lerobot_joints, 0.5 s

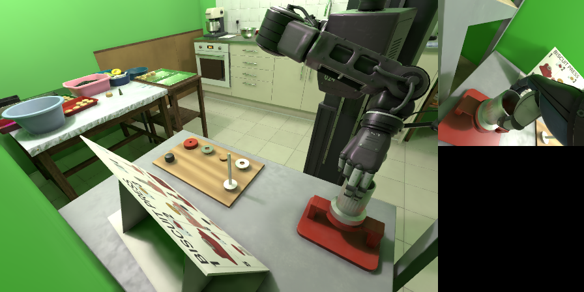R joints 102 -14 -106 98 63 -81 112, 402 206 999, 0 0 -100, 99 11 0, 45, tips 12 10 105, 20 68 105, 5 68 105, -8 34 48, -18 34 44. Torso joints 697. Base. Camera 789 268 1327, -47 -66 -58, -78 62 -7
{"j1.pos": 102.3, "j2.pos": -13.8, "j3.pos": -106.1, "j4.pos": 98.3, "j5.pos": 63.0, "j6.pos": -80.8, "j7.pos": 111.9, "grip.pos": 56, "thumb_x.pos": 12.1, "thumb_y.pos": 10.3, "thumb_z.pos": 104.6, "index_x.pos": 20.1, "index_y.pos": 68.3, "index_z.pos": 105.1, "middle_x.pos": 5.3, "middle_y.pos": 68.4, "middle_z.pos": 105.1, "ring_x.pos": -8.5, "ring_y.pos": 33.9, "ring_z.pos": 48.5, "little_x.pos": -17.9, "little_y.pos": 33.9, "little_z.pos": 44.1, "t1.pos": 697.0, "forward.pos": 0.0, "left.pos": 0.0, "turn_left.pos": 0.0}

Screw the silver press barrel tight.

{"j1.pos": 106.6, "j2.pos": -17.3, "j3.pos": -109.3, "j4.pos": 95.6, "j5.pos": 69.2, "j6.pos": -79.7, "j7.pos": 117.8, "grip.pos": 71, "thumb_x.pos": 12.2, "thumb_y.pos": 3.4, "thumb_z.pos": 104.6, "index_x.pos": 20.0, "index_y.pos": 75.1, "index_z.pos": 105.2, "middle_x.pos": 5.3, "middle_y.pos": 75.1, "middle_z.pos": 105.4, "ring_x.pos": -8.4, "ring_y.pos": 33.8, "ring_z.pos": 49.1, "little_x.pos": -18.2, "little_y.pos": 33.9, "little_z.pos": 45.0, "t1.pos": 696.8, "forward.pos": 0.0, "left.pos": -0.1, "turn_left.pos": 0.0}
